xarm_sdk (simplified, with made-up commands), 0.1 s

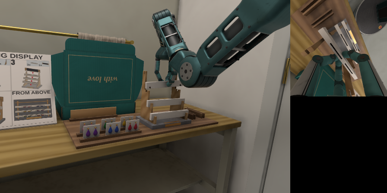R 569 -22 171, -2 0 -100, -58 82 1, 4, tips 0 -6 149, 16 9 152, -5 3 151. Base. Camera -99 390 254, 89 -42 -19, -42 -90 6
arm.set_servo_cartesian([569.3, -21.8, 170.8, 179.4, -1.2, -144.6])
arm.set_gripper_position(22)
arm.move_thumb(0.0, -5.8, 149.2)
arm.move_index(16.3, 9.4, 151.6)
arm.move_middle(-5.3, 3.1, 151.1)
base.move(0.0, 0.0, 0.0)

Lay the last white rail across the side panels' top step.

arm.set_servo_cartesian([569.7, -16.3, 161.8, 177.0, -1.0, -144.6])
arm.set_gripper_position(205)
arm.move_thumb(0.0, 19.1, 130.2)
arm.move_index(-21.7, -12.6, 118.6)
arm.move_middle(29.6, -16.9, 114.2)
base.move(0.1, 0.0, 0.0)
